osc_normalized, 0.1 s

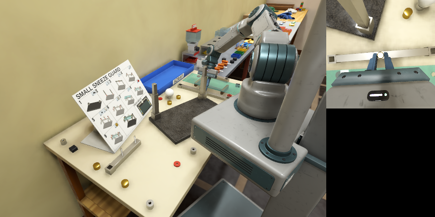R 519 -259 36, -14 44 -88, 96 30 0, 20. Base. Camera -186 611 630, 65 -51 -56, -63 -78 -2

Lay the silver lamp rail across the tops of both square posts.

[0.000, 0.000, 0.043, 0.000, 0.002, -0.007, 1.00, 0.000, 0.000, 0.000]
